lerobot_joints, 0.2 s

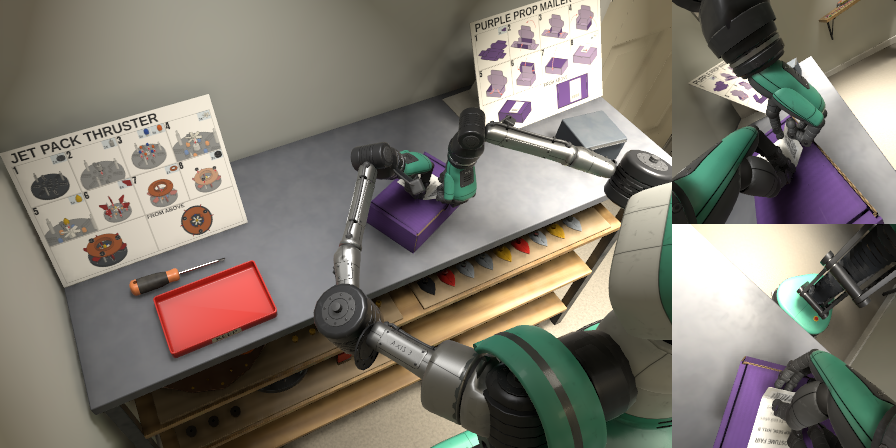R joints 86 12 -72 73 72 -99 -129, 578 -8 85, 64 7 -76, -76 -8 -65, 12, tips 15 33 124, 24 61 125, 6 58 124, -10 40 66, -21 39 60. L joints 75 32 -60 75 97 -67 -38, 584 56 80, -4 -15 -99, -32 94 -13, 0, tips 13 -43 123, 22 -47 125, 5 -49 124, -10 -43 56, -22 -42 51. Torso joints 239. Base. Camera -104 555 1035, 56 -24 -79, -39 -92 1
{"right_j1.pos": 85.5, "right_j2.pos": 12.3, "right_j3.pos": -72.0, "right_j4.pos": 73.2, "right_j5.pos": 71.6, "right_j6.pos": -98.9, "right_j7.pos": -128.8, "right_grip.pos": 12, "right_thumb_x.pos": 14.9, "right_thumb_y.pos": 32.6, "right_thumb_z.pos": 124.0, "right_index_x.pos": 24.0, "right_index_y.pos": 60.6, "right_index_z.pos": 125.3, "right_middle_x.pos": 6.0, "right_middle_y.pos": 57.6, "right_middle_z.pos": 124.0, "right_ring_x.pos": -10.0, "right_ring_y.pos": 40.3, "right_ring_z.pos": 66.0, "right_little_x.pos": -21.1, "right_little_y.pos": 38.8, "right_little_z.pos": 59.5, "left_j1.pos": 74.6, "left_j2.pos": 32.3, "left_j3.pos": -60.5, "left_j4.pos": 75.0, "left_j5.pos": 97.1, "left_j6.pos": -66.6, "left_j7.pos": -37.7, "left_grip.pos": 0, "left_thumb_x.pos": 13.3, "left_thumb_y.pos": -42.8, "left_thumb_z.pos": 123.3, "left_index_x.pos": 22.5, "left_index_y.pos": -47.3, "left_index_z.pos": 124.6, "left_middle_x.pos": 5.3, "left_middle_y.pos": -49.2, "left_middle_z.pos": 124.1, "left_ring_x.pos": -9.9, "left_ring_y.pos": -43.0, "left_ring_z.pos": 56.0, "left_little_x.pos": -22.2, "left_little_y.pos": -41.7, "left_little_z.pos": 51.3, "t1.pos": 239.4, "forward.pos": 0.0, "left.pos": 0.0, "turn_left.pos": 0.0}

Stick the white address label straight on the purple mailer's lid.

{"right_j1.pos": 85.4, "right_j2.pos": 12.0, "right_j3.pos": -72.3, "right_j4.pos": 72.4, "right_j5.pos": 71.2, "right_j6.pos": -98.3, "right_j7.pos": -129.2, "right_grip.pos": 16, "right_thumb_x.pos": 14.9, "right_thumb_y.pos": 31.8, "right_thumb_z.pos": 123.9, "right_index_x.pos": 24.2, "right_index_y.pos": 61.3, "right_index_z.pos": 125.6, "right_middle_x.pos": 6.0, "right_middle_y.pos": 64.6, "right_middle_z.pos": 125.9, "right_ring_x.pos": -10.1, "right_ring_y.pos": 40.3, "right_ring_z.pos": 66.1, "right_little_x.pos": -21.6, "right_little_y.pos": 38.8, "right_little_z.pos": 59.6, "left_j1.pos": 75.8, "left_j2.pos": 28.7, "left_j3.pos": -60.2, "left_j4.pos": 67.6, "left_j5.pos": 97.8, "left_j6.pos": -68.3, "left_j7.pos": -41.4, "left_grip.pos": 0, "left_thumb_x.pos": 15.8, "left_thumb_y.pos": -53.7, "left_thumb_z.pos": 119.4, "left_index_x.pos": 21.6, "left_index_y.pos": -44.4, "left_index_z.pos": 122.7, "left_middle_x.pos": 5.2, "left_middle_y.pos": -44.8, "left_middle_z.pos": 122.9, "left_ring_x.pos": -10.0, "left_ring_y.pos": -42.5, "left_ring_z.pos": 56.6, "left_little_x.pos": -22.0, "left_little_y.pos": -41.7, "left_little_z.pos": 51.3, "t1.pos": 238.9, "forward.pos": 0.1, "left.pos": 0.0, "turn_left.pos": 0.0}
